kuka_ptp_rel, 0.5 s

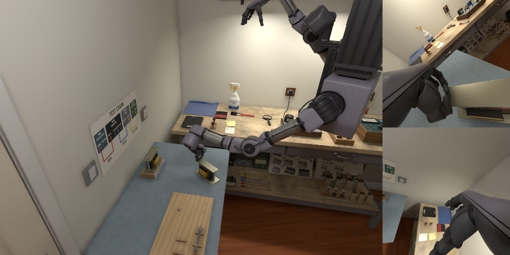R joints 137 -21 7 4 -106 21, 555 -37 1726, 0 0 -100, 100 0 0, 96, tips 15 -12 123, 26 105 124, 5 106 125, -16 106 122, -40 102 103. L joints 41 22 53 54 -91 -81, 587 381 991, 0 0 -100, -34 94 0, 0, tips 15 -35 108, 21 -54 110, 5 -45 63, -12 -43 56, -28 -40 51. Torso joints 773. Base. Camera -133 1225 1857, 59 -63 -50, -74 -67 -2

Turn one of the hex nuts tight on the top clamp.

R: PTP_REL {A1 0.13, A2 0.00, A3 -0.26, A4 0.05, A5 0.12, A6 0.00}
L: PTP_REL {A1 -8.94, A2 1.26, A3 14.11, A4 -0.95, A5 8.13, A6 19.82}
L: GRIP(1.8)
L: SET_thumb({thumb_x -2.2, thumb_y 12.3, thumb_z 4.6})
L: SET_index({index_x 1.0, index_y -12.6, index_z 6.4})
